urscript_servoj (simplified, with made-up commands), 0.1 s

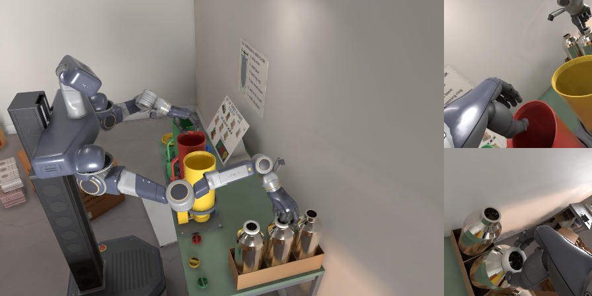R joints 24 87 -62 29 32 -80 57, 717 -411 916, -1 0 -100, 56 -83 0, 51, tips 15 14 124, 24 79 125, 6 81 126, -10 40 64, -22 40 58. L joints 45 82 -59 126 51 -87 52, 467 102 1032, 36 -9 -93, -89 27 -37, 33, tips 15 -23 124, 21 -71 125, 4 -71 125, -13 -72 122, -27 -73 109. Torso joints 470. Base. Camera 264 -1103 1779, 24 79 -57, 96 -27 2
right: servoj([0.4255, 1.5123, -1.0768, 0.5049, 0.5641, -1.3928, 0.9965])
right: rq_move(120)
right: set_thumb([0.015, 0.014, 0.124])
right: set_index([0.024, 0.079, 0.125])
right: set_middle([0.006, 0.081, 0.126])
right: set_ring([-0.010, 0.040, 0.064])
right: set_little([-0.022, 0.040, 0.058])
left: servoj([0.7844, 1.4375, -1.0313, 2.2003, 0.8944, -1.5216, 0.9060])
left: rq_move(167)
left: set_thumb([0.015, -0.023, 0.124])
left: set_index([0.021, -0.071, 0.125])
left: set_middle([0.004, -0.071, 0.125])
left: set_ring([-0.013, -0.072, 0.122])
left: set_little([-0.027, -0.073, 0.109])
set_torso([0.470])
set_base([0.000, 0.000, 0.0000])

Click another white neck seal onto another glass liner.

right: servoj([0.4255, 1.5145, -1.0760, 0.5049, 0.5641, -1.3947, 0.9950])
right: rq_move(171)
right: set_thumb([0.016, 0.020, 0.124])
right: set_index([0.023, 0.076, 0.125])
right: set_middle([0.006, 0.078, 0.125])
right: set_ring([-0.010, 0.040, 0.063])
right: set_little([-0.021, 0.040, 0.058])
left: servoj([0.7843, 1.4361, -1.0338, 2.2001, 0.8918, -1.5206, 0.9060])
left: set_thumb([0.015, -0.022, 0.125])
left: set_little([-0.028, -0.073, 0.109])
set_base([0.000, 0.000, 0.0002])
